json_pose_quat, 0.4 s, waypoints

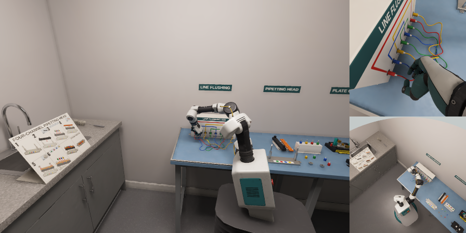R 487 -546 77, 44 -38 -81, -90 -16 -41, 6, tips 17 32 106, 18 62 108, 6 44 74, -10 40 66, -21 39 60. Base. Camera 159 837 746, 33 -88 -34, -94 -35 0
{"arm": {"position": [0.487, -0.546, 0.077], "rotation": [0.008, -0.699, 0.647, -0.305], "gripper": 0.006, "thumb": [0.017, 0.032, 0.106], "index": [0.018, 0.062, 0.108], "middle": [0.006, 0.044, 0.074], "ring": [-0.010, 0.040, 0.066], "little": [-0.021, 0.039, 0.060]}, "base": [0.000, 0.000, 0.000]}

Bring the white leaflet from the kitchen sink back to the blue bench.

{"arm": {"position": [0.467, -0.468, 0.115], "rotation": [0.120, -0.828, 0.505, -0.212], "thumb": [0.017, 0.032, 0.107], "middle": [0.006, 0.044, 0.075]}}
